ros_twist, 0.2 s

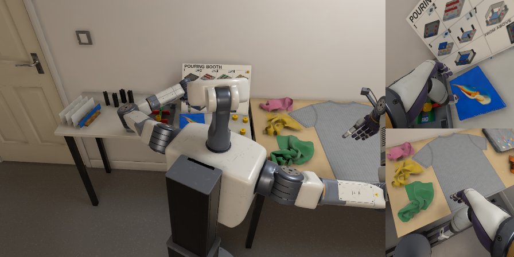R 541 -392 1074, -24 49 -84, 85 -31 -42, 96, tips 15 -12 123, 21 106 124, 4 106 125, -13 107 122, -28 104 102. L 588 417 917, 0 0 -100, -83 -56 0, 55, tips 15 -12 124, 24 -82 126, 7 -82 125, -10 -40 65, -22 -39 59. Base. Camera -534 -234 1846, 67 37 -65, 48 -88 -1

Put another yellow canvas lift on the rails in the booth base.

right_twist: {linear: {x: 0.000, y: 0.000, z: 0.000}, angular: {x: 0.00, y: 0.00, z: 0.00}}
right_gripper: {position: 0.096}
right_thumb: {thumb_x: 0.000, thumb_y: 0.000, thumb_z: 0.000}
right_index: {index_x: 0.000, index_y: 0.000, index_z: 0.000}
right_middle: {middle_x: 0.000, middle_y: 0.000, middle_z: 0.000}
right_ring: {ring_x: 0.000, ring_y: 0.000, ring_z: 0.000}
right_little: {little_x: 0.000, little_y: 0.000, little_z: 0.000}
left_twist: {linear: {x: 0.124, y: -0.189, z: -0.003}, angular: {x: 0.00, y: 0.01, z: -0.19}}
left_gripper: {position: 0.055}
left_thumb: {thumb_x: 0.000, thumb_y: 0.000, thumb_z: 0.000}
left_index: {index_x: 0.000, index_y: 0.000, index_z: 0.000}
left_middle: {middle_x: 0.000, middle_y: 0.000, middle_z: 0.000}
left_ring: {ring_x: 0.000, ring_y: 0.000, ring_z: 0.000}
left_little: {little_x: 0.000, little_y: 0.000, little_z: 0.000}
cmd_vel: {linear: {x: 0.000, y: 0.000}, angular: {z: 0.00}}
